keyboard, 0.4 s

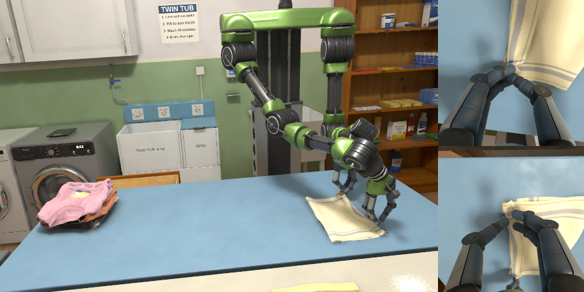R 481 556 881, 3 100 -4, -98 2 -17, 4, tips 0 -11 145, 12 10 147, -12 10 146. L 450 556 1094, 3 100 0, -98 3 -17, 0, tips 0 -1 143, 12 -1 146, -12 -1 146. Base. Camera 1458, -2 31 95, 100 6 0

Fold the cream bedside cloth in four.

R> d9 f4 w1 i1 j1 z30 thumb 0 -5 0 index 0 7 0 middle 0 6 0
